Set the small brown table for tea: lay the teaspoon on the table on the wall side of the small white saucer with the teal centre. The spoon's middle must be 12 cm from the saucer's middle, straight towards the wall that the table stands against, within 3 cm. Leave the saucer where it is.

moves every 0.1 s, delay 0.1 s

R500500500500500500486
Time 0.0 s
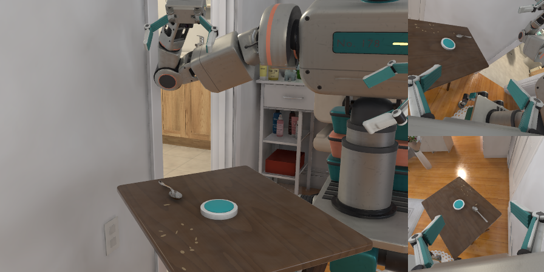C516 R483519513487567427401496514144e469544604 L579543455428552546526459587144e691562437

R499506498501498500500
R498516494503496501471
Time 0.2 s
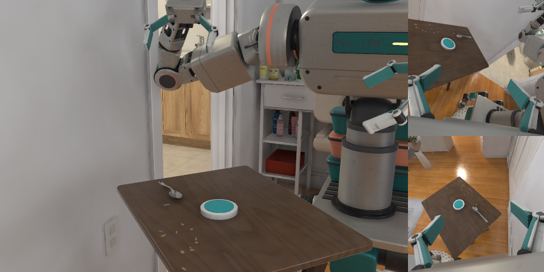C516 R483519513488567427401496513142e469545604 L579543455428552546527459587144e691562437

R496531489507492502500
R494545484510489504479
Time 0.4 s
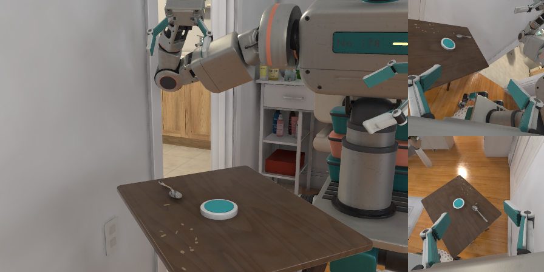C516 R482523512490569428401495510115e470546605 L579543455428552546526459587144e691562437

R493556481512486505500
R492562479512484505485
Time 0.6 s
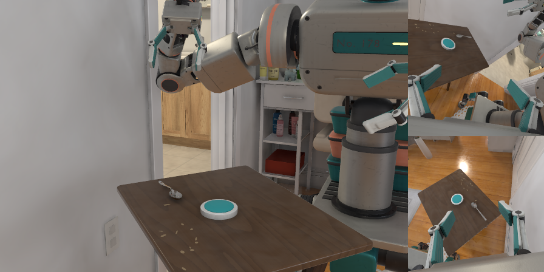C516 R481532508493574433400492502101e471548606 L579543455428552546526459587144e691562437

R492565478513484505500e503506502
R492566477513483505485e500500499
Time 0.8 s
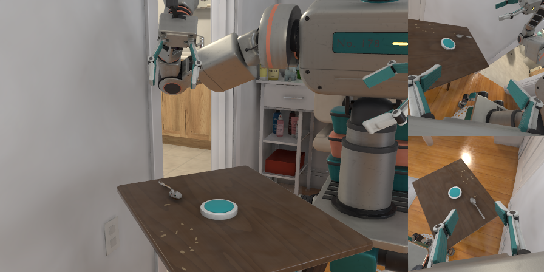C516 R480542505497578438401490492087e472549606 L579543455428552546526459587144e691562437

R492566477514483506500e496494495
R493565477513483506490
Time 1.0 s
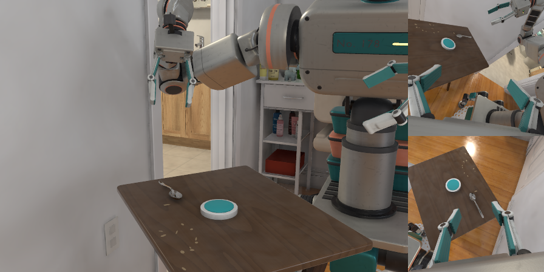C516 R478553501500583444403488481073e471548606 L579543455428552546526459587144e691562437

R495561478513484505500
R496555479511486505500
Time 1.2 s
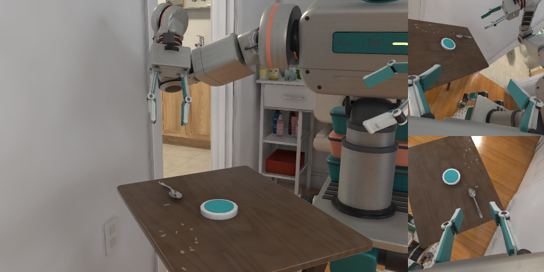C516 R478563497503587451405487471064e470546604 L579543455428552546526459588144e691562437

R497544483509489504500
R498532488506492503500
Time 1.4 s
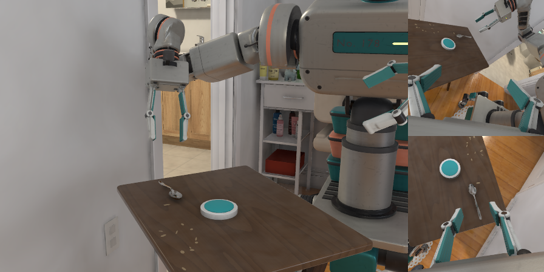C516 R477572494504590456408486463064e468544601 L579543455428552546526459587144e691562437

R499519493503495502500
hold
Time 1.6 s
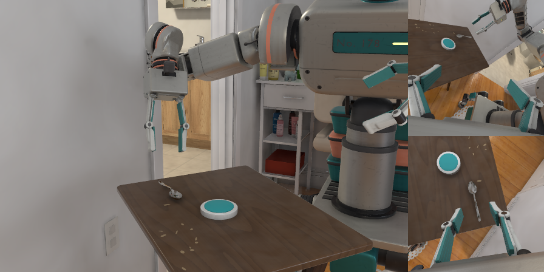C516 R477576493504591459409486460064e468544599 L579543455428552546526459587144e691562437

R500504498
hold
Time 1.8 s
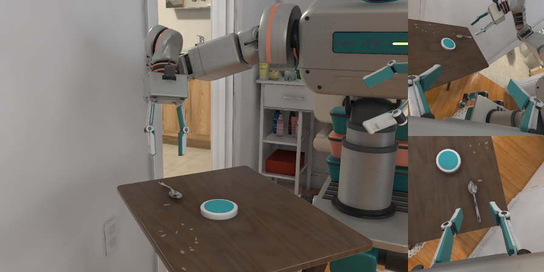C516 R477577492504591459410486459064e468544599 L579543455428552546526459587144e691562437

hold
hold
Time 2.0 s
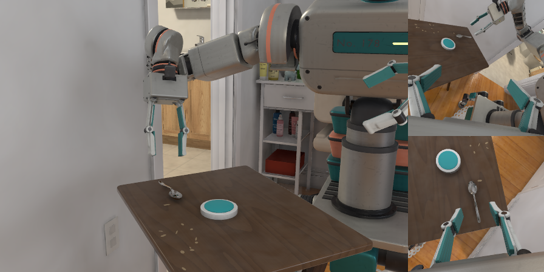C516 R477577492504591459410486459064e468545598 L579543455428552546526459587144e691562437

R501510496500500500485
R502521491500500500470e504516493
R503533487e506523489
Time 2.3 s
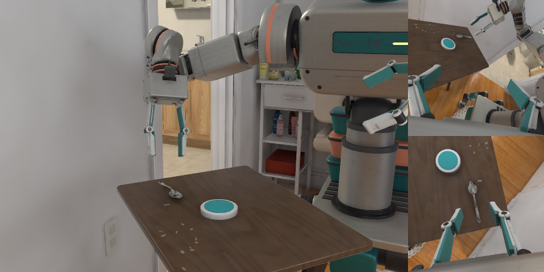C516 R477578492504591459410486459064e468546598 L579543455428552546526459587144e691562437

R503537485500499500465e507525488
R504535485
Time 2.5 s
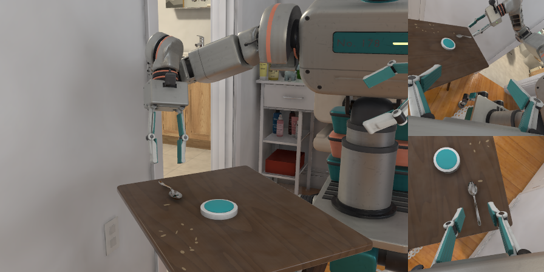C516 R478584489505591459410486459033e469551596 L579543455428552546526459587144e691562437

R503530487
R502522490
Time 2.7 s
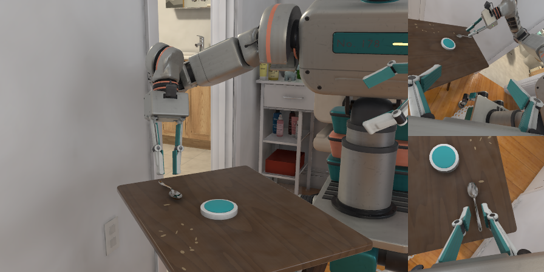C516 R478589487505591459410486458028e470554594 L579543455428552546526459587144e691562437

R501515494
R500508496
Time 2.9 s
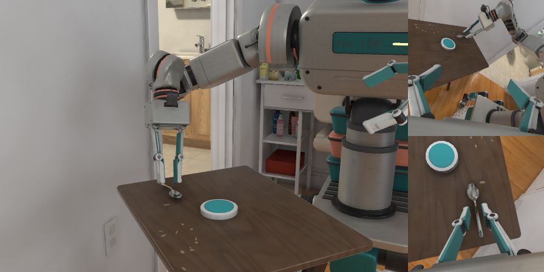C516 R478593485505591459410486458028e471556593 L579543455428552546526459587144e691562437

hold
hold
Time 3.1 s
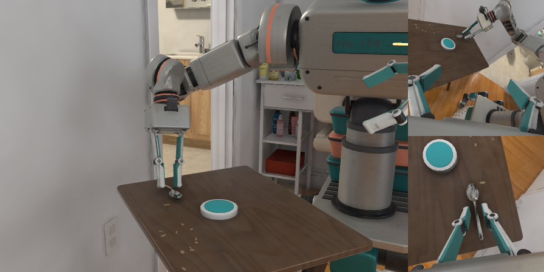C516 R478594485505591459410486458028e471556593 L579543455428552546526459587144e691562437

hold
R500500500500500500472
hold
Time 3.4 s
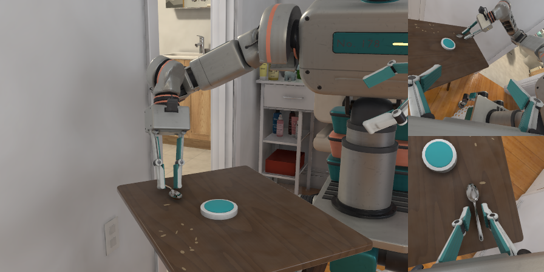C516 R478594485505591459410486458028e471556593 L579543455428552546526459587144e691562437

hold
hold
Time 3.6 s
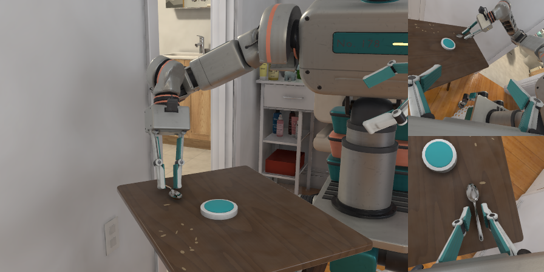C516 R478595485505591459410486458010e471556593 L579543455428552546526459587144e691563437

hold
hold
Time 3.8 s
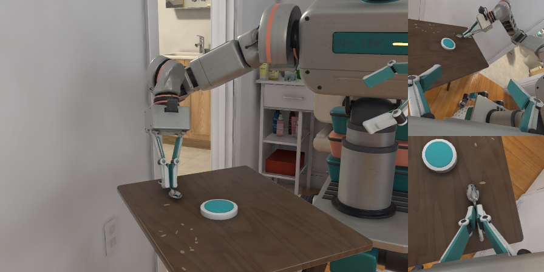C516 R478595485505591459410486458005e471556593 L579543455428552546526459587144e691563437

R500499500
R500493500
R500485499
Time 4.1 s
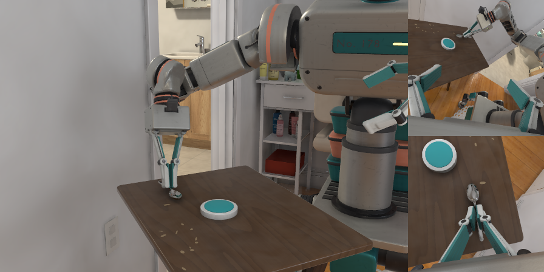C516 R478594485505591459410486458005e471556593 L579543455428552546526459587144e691563437

R501475496
R501469493
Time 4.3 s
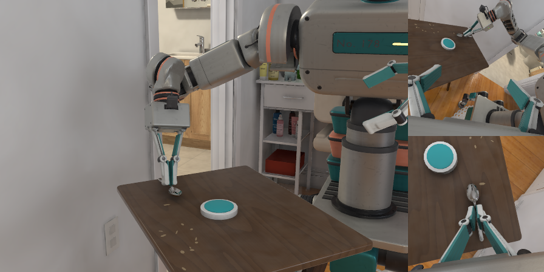C516 R478591484505591459410486458005e470554592 L579543455428552546526459587144e691563437

R502471492
R501478493
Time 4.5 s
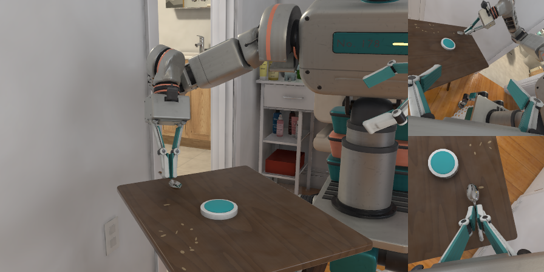C516 R479585483505591459410486458005e469552589 L579543455428552546526459587144e691562437

hold
R500494498
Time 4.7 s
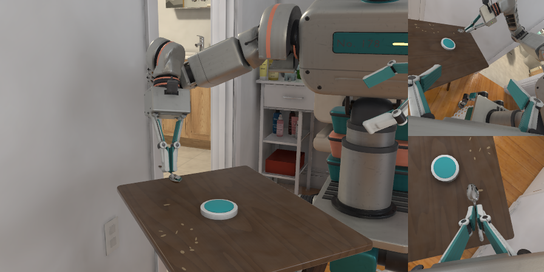C516 R479583482505591459410486458005e468551588 L579543455428552546526459587144e691562437

hold
hold
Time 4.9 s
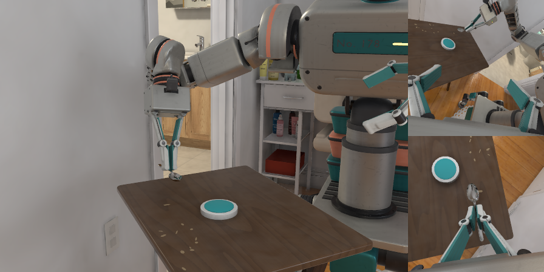C516 R479582482505591459410486458005e468551587 L579543455428552546526459587144e691563437

hold
hold
R502500487500504500500
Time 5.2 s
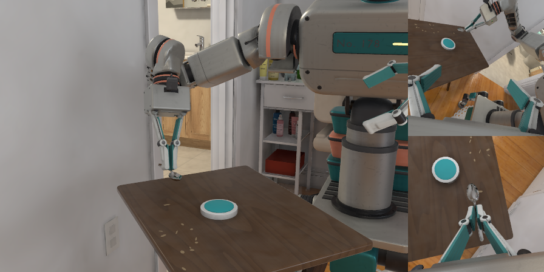C516 R479582482505591459410486458005e468551587 L579543455428552546526459587144e691563437

R504502476500507500500e503512471
R505512468500511500500e505516465
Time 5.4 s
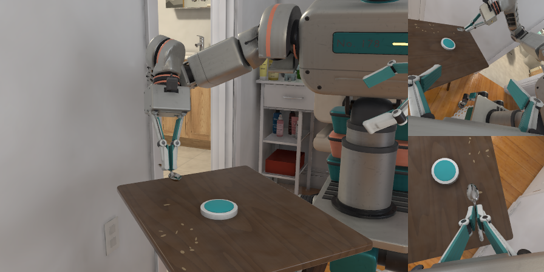C516 R480582479504591459409486461005e468553584 L579543455428552546526459587144e691562437

R504522468500513500500e504513471
R503528477500511500500e503507483
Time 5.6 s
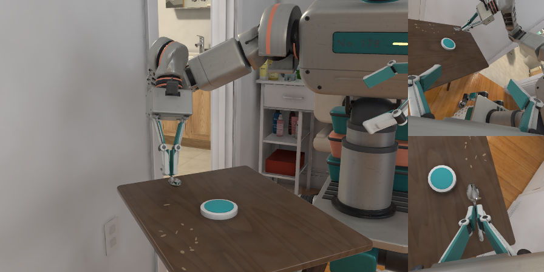C516 R480585473501591460406487467005e469555578 L579543455428552546526459587144e691562437

R502529485499509501500e501503494
R501524493e501502501
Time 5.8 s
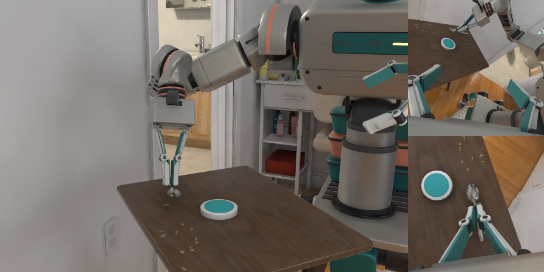C516 R481590470499591460405487473005e469556576 L579543455428552546526459587144e691562437

R501518498
R500510499500501500500
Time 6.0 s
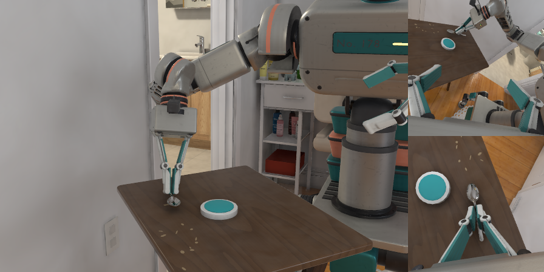C516 R481593470497591459404486475005e469556577 L579543455428552546526459587144e691563437

R500505500
hold
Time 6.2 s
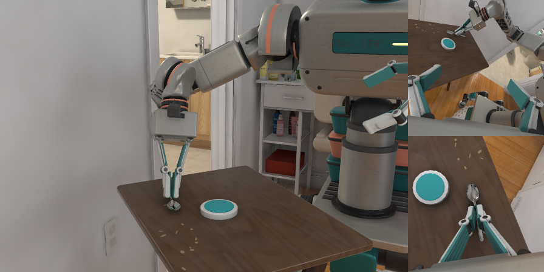C516 R481595470497591459404486475005e470556577 L579543455428552546526459587144e691562437

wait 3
R500501500500500500522
hold
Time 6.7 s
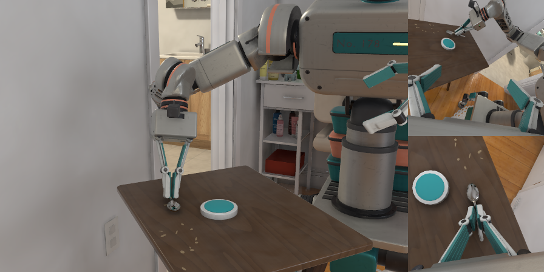C516 R481595470497591459404486475005e470556577 L579543455428552546526459587144e691563437

hold
hold
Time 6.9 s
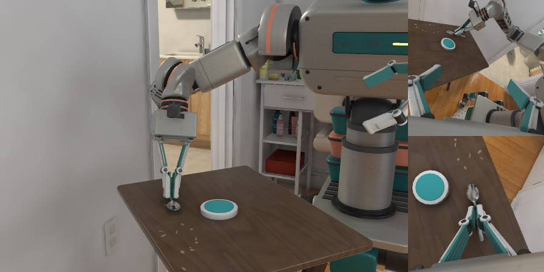C516 R481595470497591459404486475010e470557577 L579543455428552546526459587144e691563437

hold
hold
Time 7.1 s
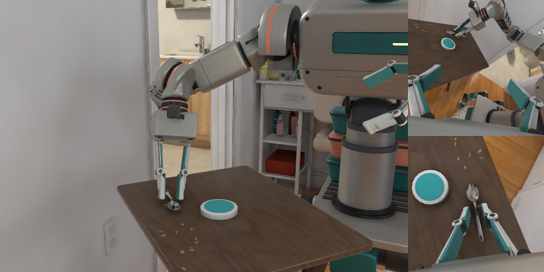C516 R481595470497591459404486475028e470557577 L579543455428552546526459587144e691563437

R500494501500500500509
R500485502
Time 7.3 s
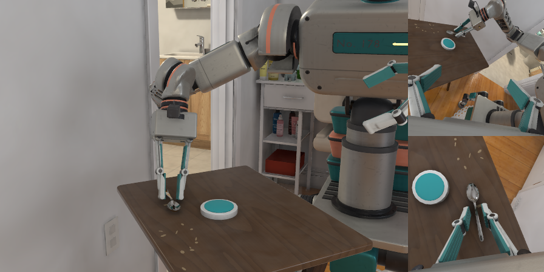C516 R481595470497591459404486475032e470556577 L579543455428552546526459587144e691563437

R500470505500500500509
R501456509
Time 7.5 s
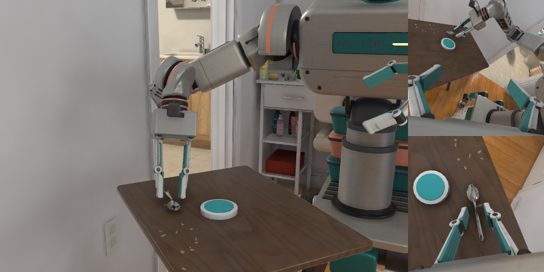C516 R481592470497591459404486475041e469555577 L579543455428552546526459587144e691563437

R501446514500500500508
R502441519
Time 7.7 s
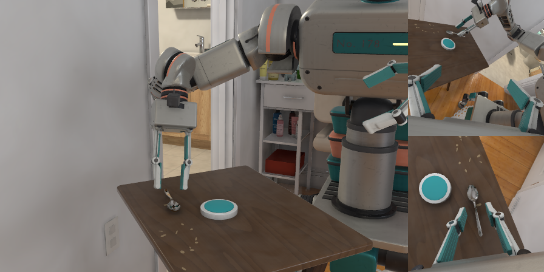C516 R481585471497591459404486475051e467550577 L579543455428552546527459587144e691563437

R502442522501500500509
R502447521e492474506
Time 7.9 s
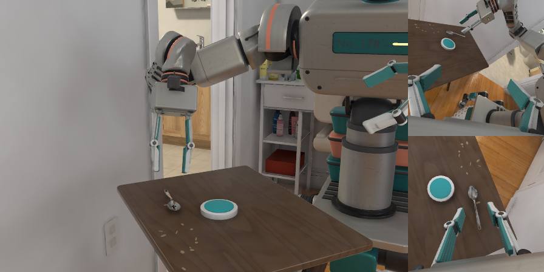C516 R481575475497591459404486475059e465545578 L579543455428552546527459587144e691563437

R501457518e494480505
R501469513
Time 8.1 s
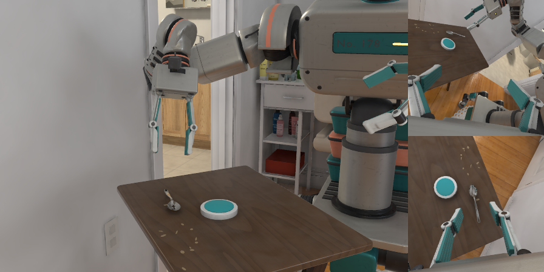C516 R481566478497591459404485475064e464541579 L579543455428552546527459587144e691562437

R501481508
R500490504500500499500
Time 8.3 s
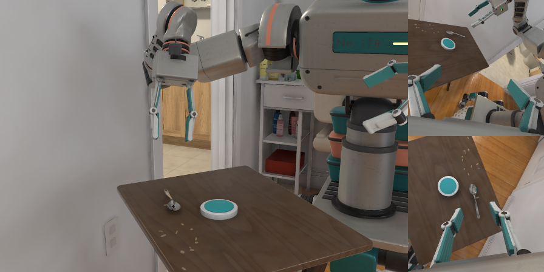C516 R481561480497591459404486475064e463539580 L579543455428552546526459587144e691563437

R500496502
hold
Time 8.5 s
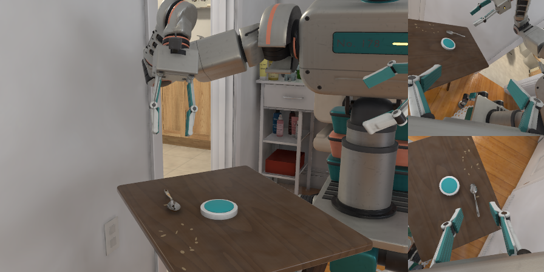C516 R482560481497591459404486475064e463539580 L579543455428552546526459587144e691562437

hold
hold
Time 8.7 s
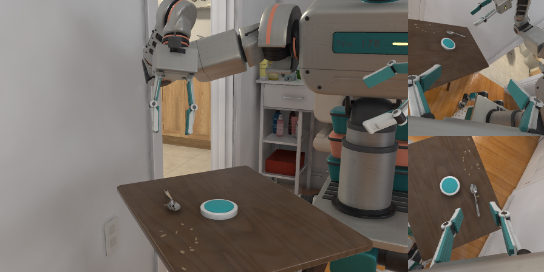C516 R482560481498591459404486475064e463539580 L579543455428552546526459587144e691562437

hold
hold
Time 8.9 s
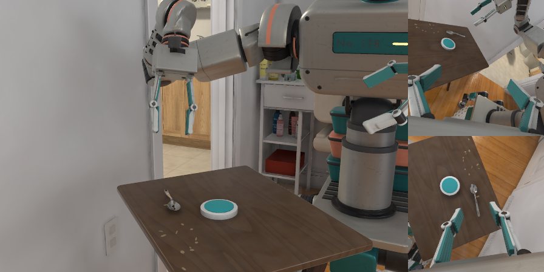C516 R482560481498591459404486475064e463539580 L579543455428552546526459587144e691562437

hold
hold
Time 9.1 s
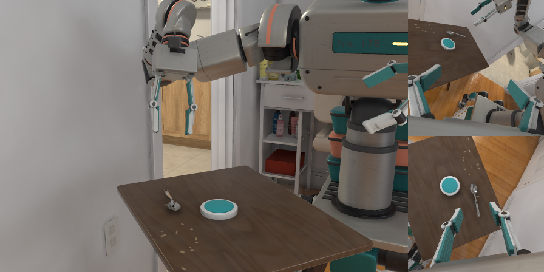C516 R481560481498591459404486475064e463539580 L579543455428552546526459587144e691562437

hold
hold
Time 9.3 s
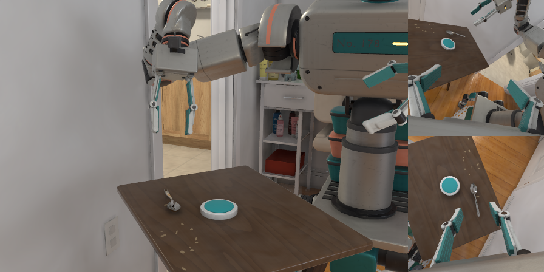C516 R481560481498591459404486475064e463539580 L579543455428552546526459587144e691562437

done
